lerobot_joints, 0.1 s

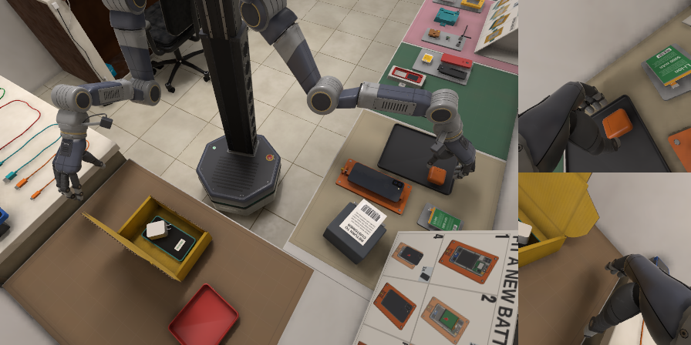R joints 3 26 -1 100 2 -80 -2, 569 -206 966, 14 0 -99, 99 0 14, 96, tips 15 -12 123, 21 106 124, 4 106 125, -13 107 122, -28 104 102. L joints 66 54 20 45 -13 -61 -5, 271 818 903, 0 0 -100, -26 -97 0, 62, tips 15 -9 124, 21 -85 126, 4 -85 125, -13 -85 122, -27 -88 110. Torso joints 624. Base. Camera 809 401 1639, -48 -16 -86, -24 97 -5
{"right_j1.pos": 2.6, "right_j2.pos": 25.8, "right_j3.pos": -0.8, "right_j4.pos": 99.7, "right_j5.pos": 1.5, "right_j6.pos": -80.2, "right_j7.pos": -1.5, "right_grip.pos": 100, "right_thumb_x.pos": 15.0, "right_thumb_y.pos": -12.0, "right_thumb_z.pos": 123.1, "right_index_x.pos": 21.1, "right_index_y.pos": 105.6, "right_index_z.pos": 124.2, "right_middle_x.pos": 4.0, "right_middle_y.pos": 106.2, "right_middle_z.pos": 125.3, "right_ring_x.pos": -12.5, "right_ring_y.pos": 106.7, "right_ring_z.pos": 121.6, "right_little_x.pos": -28.2, "right_little_y.pos": 104.4, "right_little_z.pos": 102.2, "left_j1.pos": 66.1, "left_j2.pos": 54.3, "left_j3.pos": 19.6, "left_j4.pos": 45.3, "left_j5.pos": -12.7, "left_j6.pos": -60.8, "left_j7.pos": -5.4, "left_grip.pos": 64, "left_thumb_x.pos": 15.1, "left_thumb_y.pos": -8.7, "left_thumb_z.pos": 124.5, "left_index_x.pos": 21.1, "left_index_y.pos": -85.3, "left_index_z.pos": 125.7, "left_middle_x.pos": 3.9, "left_middle_y.pos": -85.4, "left_middle_z.pos": 125.4, "left_ring_x.pos": -12.9, "left_ring_y.pos": -85.3, "left_ring_z.pos": 121.7, "left_little_x.pos": -27.3, "left_little_y.pos": -88.0, "left_little_z.pos": 109.6, "t1.pos": 623.6, "forward.pos": 0.0, "left.pos": 0.0, "turn_left.pos": 0.0}

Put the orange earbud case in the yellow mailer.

{"right_j1.pos": 2.6, "right_j2.pos": 25.8, "right_j3.pos": -0.8, "right_j4.pos": 99.7, "right_j5.pos": 1.6, "right_j6.pos": -80.2, "right_j7.pos": -1.5, "right_grip.pos": 100, "right_thumb_x.pos": 14.9, "right_thumb_y.pos": -11.9, "right_thumb_z.pos": 123.1, "right_index_x.pos": 21.1, "right_index_y.pos": 105.6, "right_index_z.pos": 124.3, "right_middle_x.pos": 3.9, "right_middle_y.pos": 106.2, "right_middle_z.pos": 125.3, "right_ring_x.pos": -12.6, "right_ring_y.pos": 106.7, "right_ring_z.pos": 121.6, "right_little_x.pos": -28.2, "right_little_y.pos": 104.3, "right_little_z.pos": 102.2, "left_j1.pos": 66.3, "left_j2.pos": 53.5, "left_j3.pos": 19.6, "left_j4.pos": 43.5, "left_j5.pos": -12.6, "left_j6.pos": -58.2, "left_j7.pos": -5.2, "left_grip.pos": 64, "left_thumb_x.pos": 15.1, "left_thumb_y.pos": -8.6, "left_thumb_z.pos": 124.5, "left_index_x.pos": 21.1, "left_index_y.pos": -85.4, "left_index_z.pos": 125.7, "left_middle_x.pos": 3.9, "left_middle_y.pos": -85.6, "left_middle_z.pos": 125.5, "left_ring_x.pos": -12.8, "left_ring_y.pos": -85.4, "left_ring_z.pos": 121.7, "left_little_x.pos": -27.2, "left_little_y.pos": -88.0, "left_little_z.pos": 109.5, "t1.pos": 623.6, "forward.pos": 0.0, "left.pos": 0.0, "turn_left.pos": 0.0}
